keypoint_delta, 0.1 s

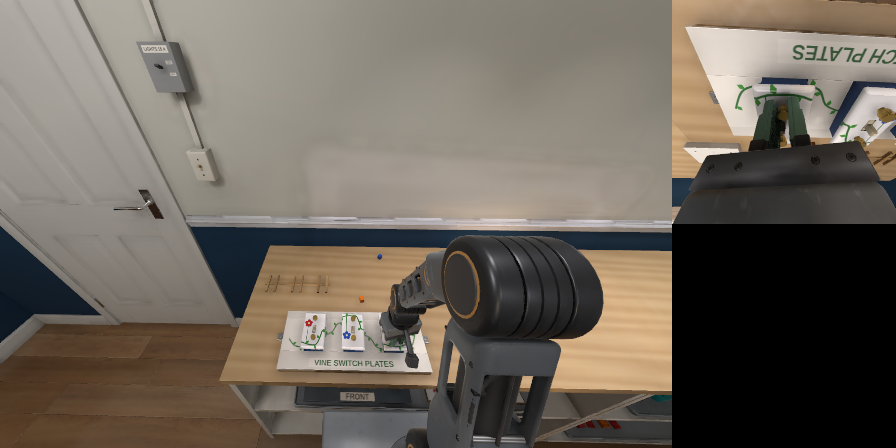R 173 658 324, 0 100 1, -98 0 -21, 14. Base. Camera 731, 0 60 80, 100 0 0

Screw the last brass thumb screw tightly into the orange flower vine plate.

R500502500514500503485500496 B500500500
